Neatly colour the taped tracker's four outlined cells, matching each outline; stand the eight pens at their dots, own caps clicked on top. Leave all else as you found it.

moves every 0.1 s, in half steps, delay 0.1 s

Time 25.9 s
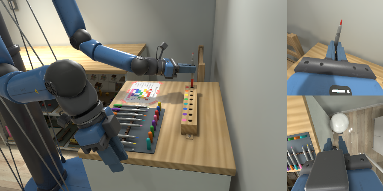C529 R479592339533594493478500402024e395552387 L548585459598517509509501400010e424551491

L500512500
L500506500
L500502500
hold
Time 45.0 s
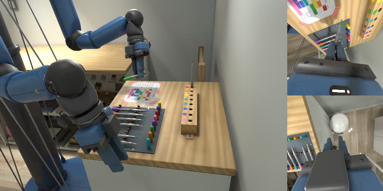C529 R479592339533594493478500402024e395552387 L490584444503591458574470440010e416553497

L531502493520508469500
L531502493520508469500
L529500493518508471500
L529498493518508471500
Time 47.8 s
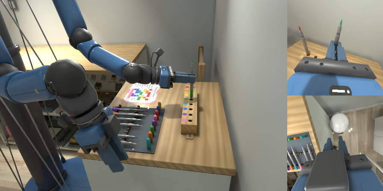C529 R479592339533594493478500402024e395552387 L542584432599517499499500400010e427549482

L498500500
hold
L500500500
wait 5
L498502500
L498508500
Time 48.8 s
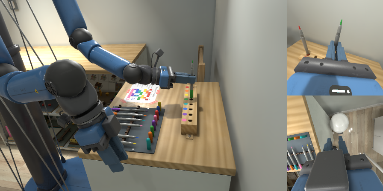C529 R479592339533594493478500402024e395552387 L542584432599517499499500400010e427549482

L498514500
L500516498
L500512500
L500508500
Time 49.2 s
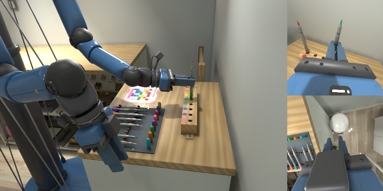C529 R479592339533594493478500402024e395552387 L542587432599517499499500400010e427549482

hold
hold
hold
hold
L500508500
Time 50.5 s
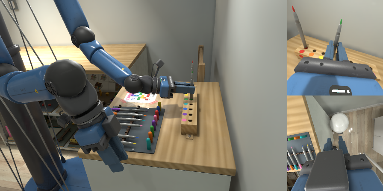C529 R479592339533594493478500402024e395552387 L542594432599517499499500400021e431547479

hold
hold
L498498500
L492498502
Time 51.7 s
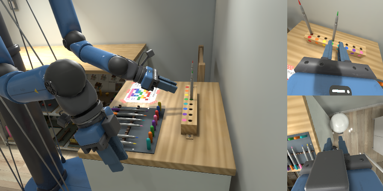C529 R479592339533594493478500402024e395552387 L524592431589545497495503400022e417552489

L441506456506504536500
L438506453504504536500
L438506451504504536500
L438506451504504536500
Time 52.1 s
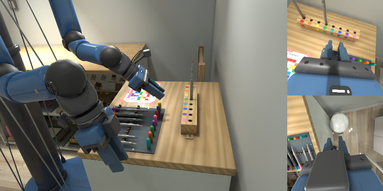C529 R479592339533594493478500402024e395552387 L509593420571570496490504401022e417552486

L438506451504504536500
L438506451504502536500
L438504451504502536500
L436504451504504536500
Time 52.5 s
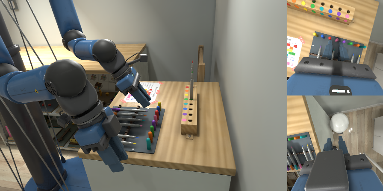C529 R479592339533594493478500402024e395552387 L495595409550587497486504401022e421549479

L436504453504504536500
L436508455504504536500
L441512456504504536500
L446520461504504536500
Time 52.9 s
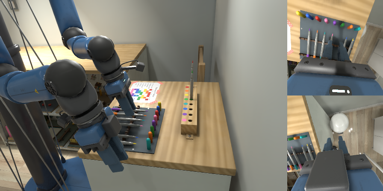C529 R479592339533594493478500402024e395552387 L480596399524597498482503402022e425546469

L451526466504504534500
L461530474505504532500
L469528482505502530500
L481522490501502522500
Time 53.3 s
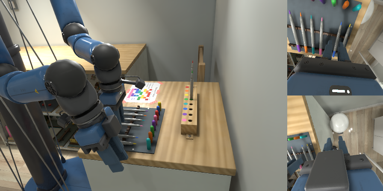C529 R479592339533594493478500402024e395552387 L471602392499600502479502402022e429540460

L488514494500502516500
L494506499
L498504500501500504500
hold
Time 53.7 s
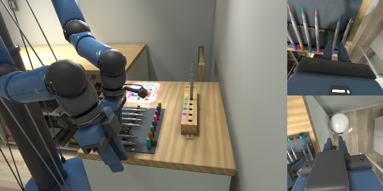C529 R479592339533594493478500402024e395552387 L468605390489599502478500403022e433537457

hold
hold
hold
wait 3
L500512500
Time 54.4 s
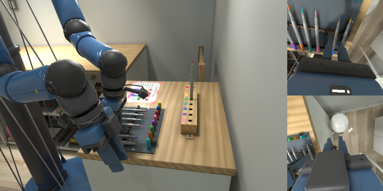C529 R479592339533594493478500402024e395552387 L468605390488599503478500403022e433536456

L500526500
L500536502
L500542502
L500532500
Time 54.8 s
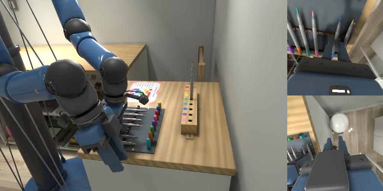C529 R479592339533594493478500402024e395552387 L468612391488599503478500403022e434536455

L500516500
hold
L500500500
L500500500500500500478
hold
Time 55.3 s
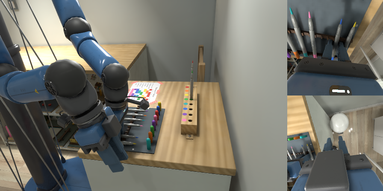C529 R479592339533594493478500402024e395552387 L469615391488599503478500403022e435535454

hold
hold
hold
hold
hold
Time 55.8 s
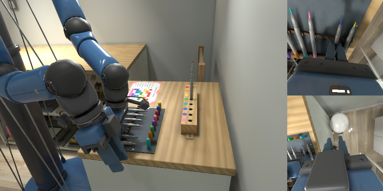C529 R479592339533594493478500402024e395552387 L469615391488599503478500403010e435534454

hold
L500492500
L498482500498498500500
L498466500497490505500
L498452498494480512500
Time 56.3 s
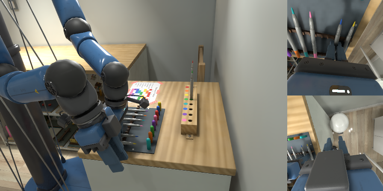C529 R479592339533594493478500402024e395552387 L468614390488599502478499402010e434535455

L496448501491474516500
L495452507492470518500
L496462519492468520500
L498476529490470521500
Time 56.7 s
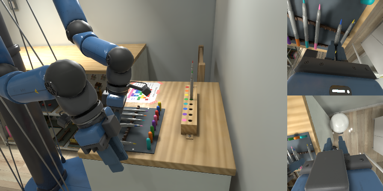C529 R479592339533594493478500402024e395552387 L468603391478597493497493400010e434538460

L500488543490470519500
L500494555492468518500
L500496562490468519500
L500498566490470519500
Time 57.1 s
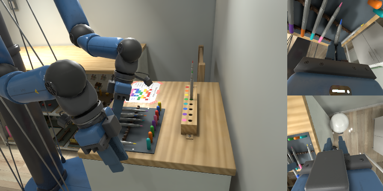C529 R479592339533594493478500402024e395552387 L468599400468592480523487404010e433544471

L501498569492470518500
L503498569492470518500
L503498569490470519500
L503498569490470519500
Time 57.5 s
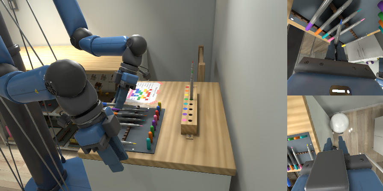C529 R479592339533594493478500402024e395552387 L468599415462585464547485413010e427549485

L503498569492468518500
L503496569492468520500
L505498567492470518500
L506502562490470519500
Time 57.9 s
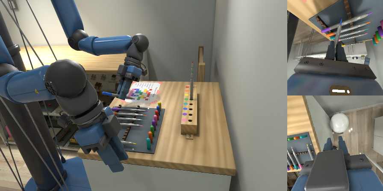C529 R479592339533594493478500402024e395552387 L469598431460576449569488429010e420552495

L504508554490470519500
L504516544492470518500
L504520534493474516500
L503520524495478513500
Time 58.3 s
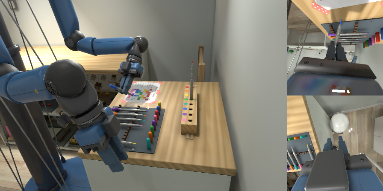C529 R479592339533594493478500402024e395552387 L470600443464566434585494447010e413553499

L503516514496482509500
L501512506497488507500
L500508502499492504500
hold
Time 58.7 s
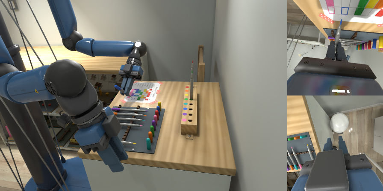C529 R479592339533594493478500402024e395552387 L471603447468561427592499460010e411553500

hold
hold
L500500500498500500500
hold
hold
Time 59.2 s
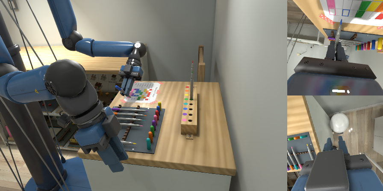C529 R479592339533594493478500402024e395552387 L471604447469560426592500461010e411553501

hold
hold
L500506500
L500512500
L500510500
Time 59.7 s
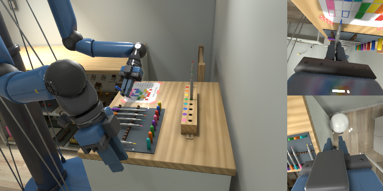C529 R479592339533594493478500402024e395552387 L471605447469560426592500461010e411553501

L502506500
L510502498
L518502496
L514502497
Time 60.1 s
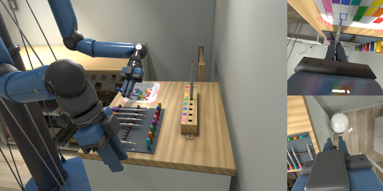C529 R479592339533594493478500402024e395552387 L472606446469560426592500462010e412553500

hold
L490502502
L480502504
L482500504
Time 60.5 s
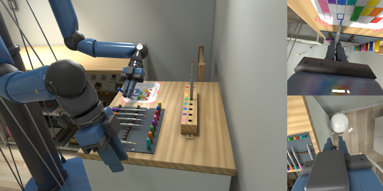C529 R479592339533594493478500402024e395552387 L472606446469560426592499461010e413553500

L495500503
L508500500
L518500496
L516500496
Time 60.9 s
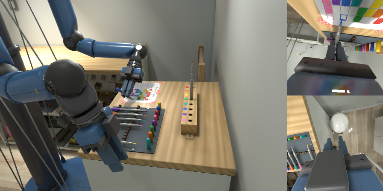C529 R479592339533594493478500402024e395552387 L472606447469560426592500461010e412553500

L504500499
L488500503
L480500504
L485500505500500500500
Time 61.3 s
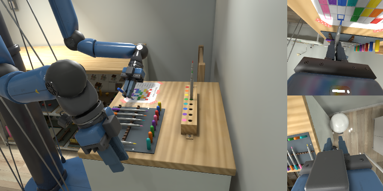C529 R480592339533594493478500402024e395552387 L472606447469560426592500461010e413553500

L497500503
L510500498
L520500496
L514500497
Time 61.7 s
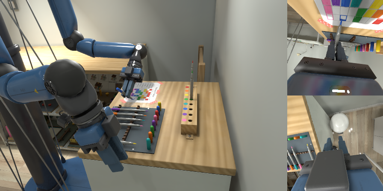C529 R479592339533594493478500402024e395552387 L472606447469560426592500461010e412553500

L504500499
L490500502
L480500504
L485500505
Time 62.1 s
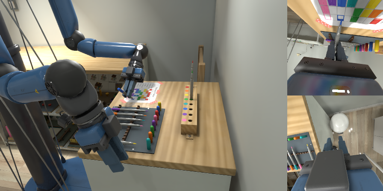C529 R479592339533594493478500402024e395552387 L472606447469561427592500461010e413553500

L497500503
L510500498
L520500496
hold
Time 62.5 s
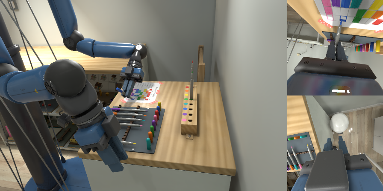C529 R479592339533594493478500402024e395552387 L472606447469560426592500461010e412553500

L504500501
L491500504
L480500504
L484500504
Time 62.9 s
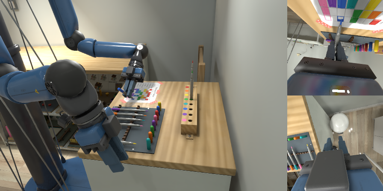C529 R479592339533594493478500402024e395552387 L472606447469560426592500461010e413553500

L497500503
L510500500
L520500496
L516500496
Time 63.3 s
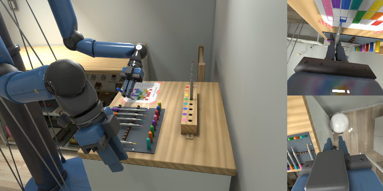C529 R479592339533594493478500402024e395552387 L472606448469560426592500461010e412553500

L504500501
L489500505
L480500504
L484500504
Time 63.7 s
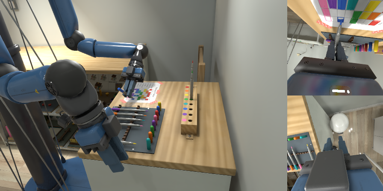C529 R479592339533594493478500402024e395552387 L472606448469561426592499461010e413553500

L496500501
L510500498
L520500496
L516500498
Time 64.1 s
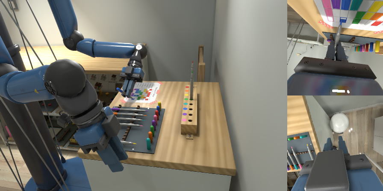C529 R479592339533594493478500402024e395552387 L472606448469560426592500461010e412553500

L504500501
L489500505
L480500504
L486500503
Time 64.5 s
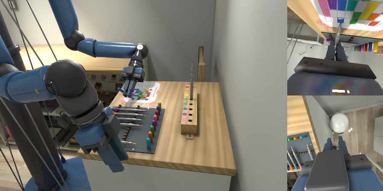C529 R479592339533594493478500402024e395552387 L472607448469560426592499461010e413553500

L497500503
L510500500
L520500496
L516500496
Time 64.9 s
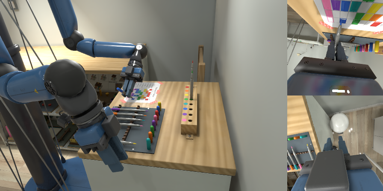C529 R479592339533594493478500402024e395552387 L472607448469560426592500461010e412553501

L504500501
L489500505
L480500504
L484500504
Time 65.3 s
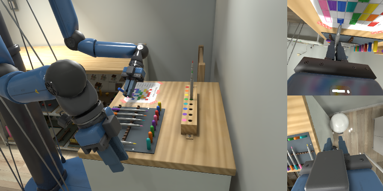C529 R479592339533594493478500402024e395552387 L473607449469560426592500461010e413553500

L497500503
L510500500
L518500496
L514500497
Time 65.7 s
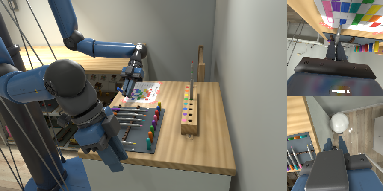C529 R479592339533594493478500402024e395552387 L472607449469560426592500461010e413553501

hold
L499492496
L495486495
L490486494
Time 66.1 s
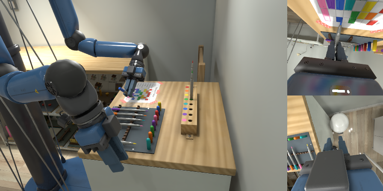C529 R479592339533594493478500402024e395552387 L474605448469560426592500461010e414553500

L490488494
L495494495
hold
hold
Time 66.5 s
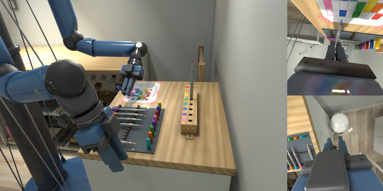C529 R479592339533594493478500402024e395552387 L472604447469560426592500461010e412553500

hold
hold
L500492500
L500482500501502496500
L500466502507504486500
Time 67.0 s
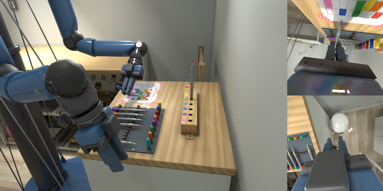C529 R479592339533594493478500402024e395552387 L472603447470561426592499461010e412553500

L502450502513508477500
L506444501514510472500
L511446495516510470500
L518452490515510468500
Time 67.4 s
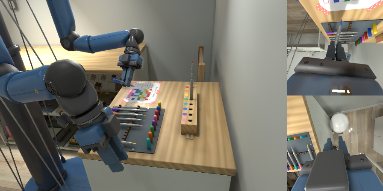C529 R479592339533594493478500402024e395552387 L473592447478572435588487455010e408554501

L525460484515510468500
L529474481516510470500
L530484479516510470500
L532492478515510468500
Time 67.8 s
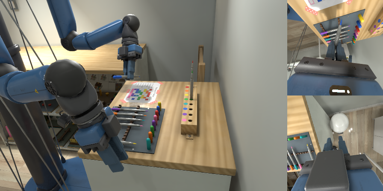C529 R479592339533594493478500402024e395552387 L479585444492584446580473446010e409554500

L532498478515508468500
L532500480515508468500
L532500480515510468500
L532500478515510468500
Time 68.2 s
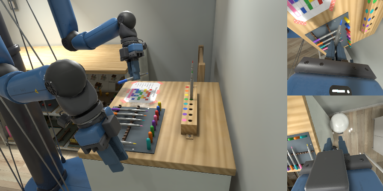C529 R479592339533594493478500402024e395552387 L486584439510589456567462436010e411553498

L532500478515510468500
L532500478515510468500
L532498478516510470500
L532498478516508470500
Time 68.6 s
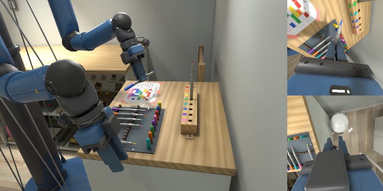C529 R479592339533594493478500402024e395552387 L494584434529590466551456427010e412553497

L532498478515508468500
L532498478515510468500
L532496476515510468500
L532496476515510468500
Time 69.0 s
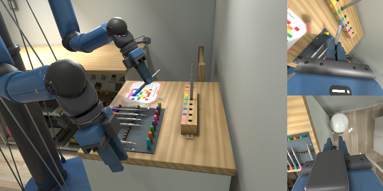C529 R479592339533594493478500402024e395552387 L501584429548584474535455418010e413553495

L532496478517510467500
L530496479517510467500
L530494477515510468500
L532494476515510468500
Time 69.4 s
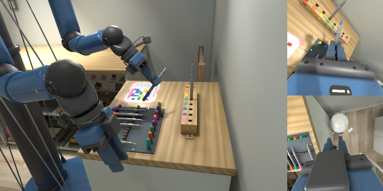C529 R479592339533594493478500402024e395552387 L508583424565573480518460410010e414553492

L536494478515510468500
L542494478515510468500
L547494481516510470500
L549494483516510470500
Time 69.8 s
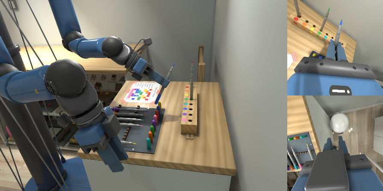C529 R479592339533594493478500402024e395552387 L517582419580558483502469405010e416552489

L552492486515508468500
L553492488515508468500
L551492489515510468500
L545496492514510470500
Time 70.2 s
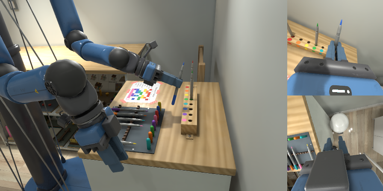C529 R479592339533594493478500402024e395552387 L527580416589541483491480402010e420551485

L537502492514508472500
L529508493513508475500
L521514495510508479500
L514514497507504484500
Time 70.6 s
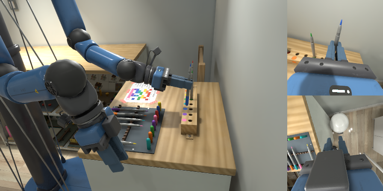C529 R479592339533594493478500402024e395552387 L536582414595522480480495402010e425549481

L507512496506502490500
L503508497503502495500
L500504500
hold
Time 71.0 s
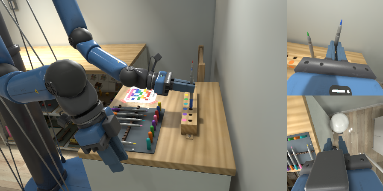C529 R479592339533594493478500402024e395552387 L538584413596516478478500402010e428548479

hold
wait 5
L500502502502500500500
L500508502
L500512502
